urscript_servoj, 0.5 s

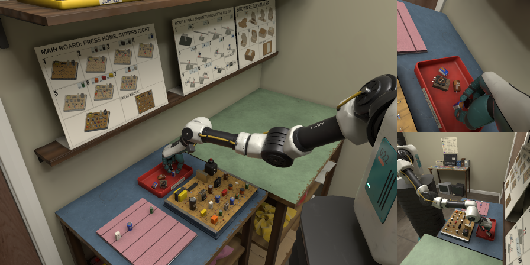R joints 29 32 55 42 -54 -25, 544 -503 7, 0 0 -100, 100 4 0, 8, tips 15 30 124, 15 62 126, 7 45 62, -10 43 56, -22 42 51. Torso joints 402. Base. Camera 303 387 735, 13 -85 -52, -99 -16 1
servoj([0.5144, 0.5594, 0.9640, 0.7352, -0.9422, -0.4329])
rq_move(233)
set_thumb([0.015, 0.030, 0.124])
set_index([0.015, 0.062, 0.126])
set_middle([0.007, 0.045, 0.062])
set_ring([-0.010, 0.043, 0.056])
set_little([-0.022, 0.042, 0.051])
set_torso([0.402])
set_base([0.000, 0.000, 0.0000])

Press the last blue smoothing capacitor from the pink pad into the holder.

servoj([0.4272, 0.4338, 1.2409, 0.3459, -1.0425, 0.0795])
rq_move(220)
set_thumb([0.015, 0.027, 0.124])
set_index([0.015, 0.066, 0.126])
set_middle([0.007, 0.043, 0.071])
set_ring([-0.010, 0.041, 0.063])
set_little([-0.022, 0.040, 0.058])
